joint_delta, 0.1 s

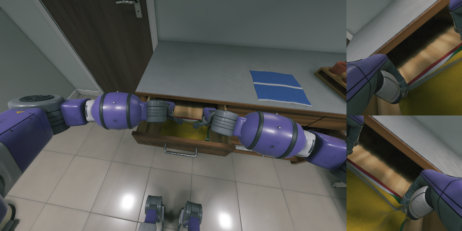R joints 84 43 -86 116 18 -73 80, 485 -101 724, 1 0 -100, 100 4 1, 0, tips 10 47 121, 18 55 125, 4 57 126, -13 50 122. L joints 88 39 -90 112 21 -71 80, 494 71 726, 1 0 -100, -100 10 -1, 0, tips 14 -48 121, 17 -59 126, 4 -57 125, -13 -51 122. Torso joints 359. Base. Head 8 56. Camera 177 10 1226, 55 8 -83, 14 -99 0

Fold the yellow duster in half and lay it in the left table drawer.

R500490502468501521492500t509523488i502482492m501490495r500500500 L509493487474501521503500t506478488i502522491m501509495r500499500 E500499
